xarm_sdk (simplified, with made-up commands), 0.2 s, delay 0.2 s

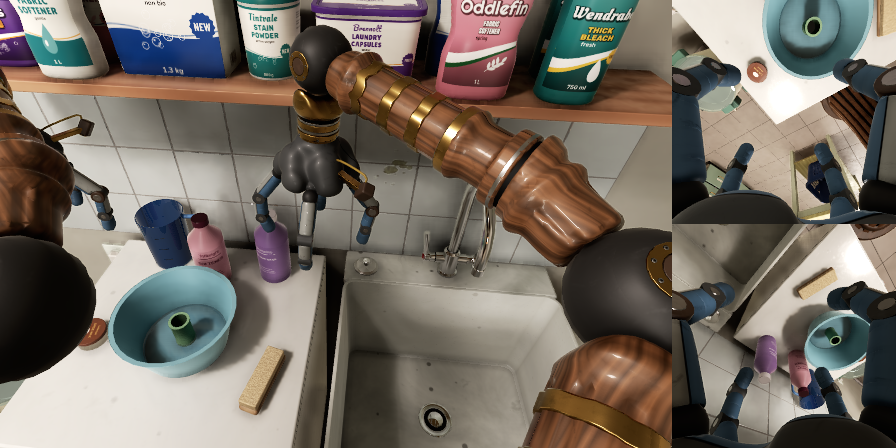R 736 -247 1291, -2 6 -100, 14 99 6, 142, tips 0 -85 179, 77 0 179, 0 77 179, -77 0 179. L 757 203 1289, -1 0 -100, 7 -100 0, 141, tips 0 84 179, 77 0 179, 0 -76 179, -76 0 179. Camera 236 -269 1740, 75 -3 -66, -3 -100 1
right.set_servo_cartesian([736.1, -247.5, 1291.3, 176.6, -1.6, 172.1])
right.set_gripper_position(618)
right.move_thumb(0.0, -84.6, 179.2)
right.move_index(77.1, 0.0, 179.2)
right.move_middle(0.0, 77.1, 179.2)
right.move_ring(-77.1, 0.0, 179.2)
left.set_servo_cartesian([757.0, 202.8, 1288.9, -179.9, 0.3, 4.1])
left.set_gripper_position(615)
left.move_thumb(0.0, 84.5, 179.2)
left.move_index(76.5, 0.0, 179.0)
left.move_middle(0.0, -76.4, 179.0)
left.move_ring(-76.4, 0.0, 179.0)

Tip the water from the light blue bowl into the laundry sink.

right.set_servo_cartesian([732.1, -207.2, 1243.0, 173.0, -3.8, 165.2])
right.set_gripper_position(493)
right.move_thumb(0.0, -70.6, 179.2)
right.move_index(59.7, 0.0, 179.2)
right.move_middle(0.0, 59.7, 179.2)
right.move_ring(-59.8, 0.0, 179.2)
left.set_servo_cartesian([755.9, 168.4, 1237.8, -179.3, 0.9, 7.5])
left.set_gripper_position(498)
left.move_thumb(0.0, 69.8, 179.2)
left.move_index(64.5, 0.0, 179.1)
left.move_middle(0.0, -64.3, 179.0)
left.move_ring(-64.3, 0.0, 179.0)
